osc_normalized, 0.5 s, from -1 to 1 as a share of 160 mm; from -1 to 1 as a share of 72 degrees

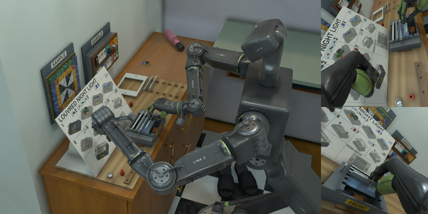R 472 -62 95, 54 -7 -84, 83 -9 54, 0, tips 15 40 124, 25 53 126, 6 54 125, -10 43 56, -22 42 51. L 573 177 144, 0 0 -100, -46 89 0, 0, tips 21 -44 80, 18 -46 124, 6 -44 74, -10 -40 66, -23 -39 60. Base. Camera 59 1225 1181, 22 -76 -61, -96 -29 2

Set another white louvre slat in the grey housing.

[0.010, 0.025, -0.038, -0.001, -0.002, 0.001, 1.00, 0.000, 0.000, 0.000, 0.000, 0.000, 0.000, 0.000, 0.000, 0.000, 0.000, 0.000, 0.000, 0.000, 0.000, 0.000, -0.002, 0.000, 0.001, 0.000, 0.000, 0.000, 1.00, 0.000, 0.000, 0.000, 0.000, 0.000, 0.000, 0.000, 0.000, 0.000, 0.000, 0.000, 0.000, 0.000, 0.000, 0.000, 0.000, 0.000, 0.000]
